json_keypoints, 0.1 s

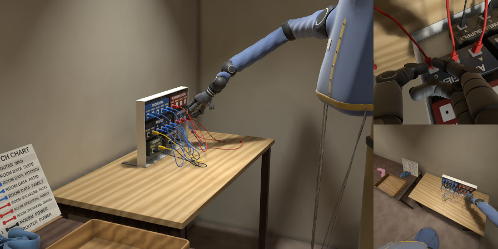R 698 -747 1003, 63 -24 -74, 66 67 34, 0, tips 0 -26 172, 15 -1 170, -15 -25 119. Base. Camera 826 1847 1573, -4 -97 -23, -100 4 0
{"arm": {"points": [622.4, -719.1, 1092.0, 691.4, -754.1, 999.7, 704.5, -740.6, 1006.6], "thumb": [0.0, -26.4, 172.1], "index": [15.2, -0.9, 170.0], "middle": [-15.2, -25.4, 118.8]}, "base": [0.0, 0.0, 0.000]}

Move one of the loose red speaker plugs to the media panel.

{"arm": {"points": [620.6, -718.1, 1091.2, 689.6, -753.3, 999.0, 703.0, -739.6, 1006.1], "thumb": [0.0, -12.0, 167.3], "index": [15.2, -24.0, 152.3], "middle": [-15.2, -25.4, 118.6]}}
